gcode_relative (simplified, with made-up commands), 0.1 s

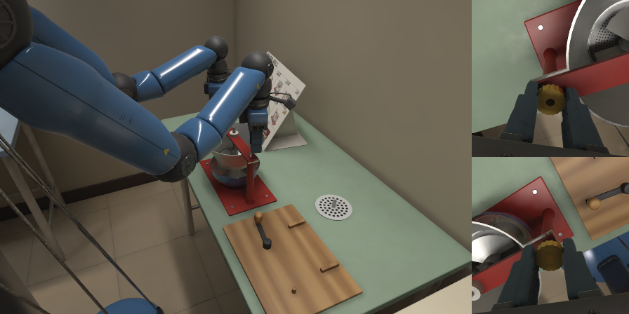R 574 -40 232, 0 -1 -100, -53 -85 1, 29. L 620 216 207, 1 0 -100, -68 -74 0, 29. Base. Camera 108 -618 721, 46 67 -58, 82 -58 -2

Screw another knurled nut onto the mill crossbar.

T1 G91 G1 X-2.9 Y3.9 Z0.3 A-0.2 B-0.1 C1.3 S0.0
T2 G91 G1 X0.0 Y0.0 Z0.0 A0.0 B0.0 C0.0 S0.0
